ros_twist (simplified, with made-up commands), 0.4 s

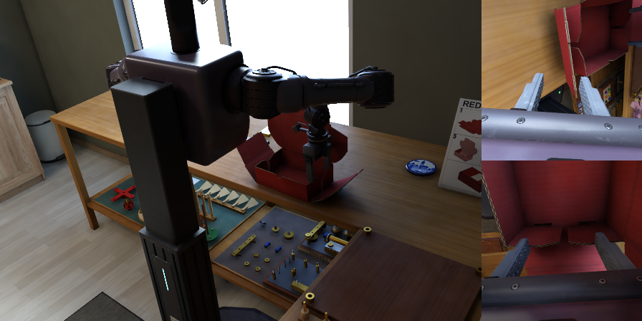R 446 -142 865, -2 0 -100, 100 -2 -2, 88. L 451 220 931, -2 -65 -76, -29 -72 63, 48. Base. Camera -709 -894 1723, 63 60 -49, 64 -76 -12

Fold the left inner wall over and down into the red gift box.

right_twist: {linear: {x: 0.000, y: 0.001, z: 0.000}, angular: {x: 0.00, y: 0.00, z: 0.00}}
right_gripper: {position: 0.088}
left_twist: {linear: {x: 0.022, y: 0.050, z: -0.067}, angular: {x: 0.03, y: 0.38, z: 0.47}}
left_gripper: {position: 0.048}
cmd_vel: {linear: {x: 0.000, y: 0.000}, angular: {z: 0.000}}
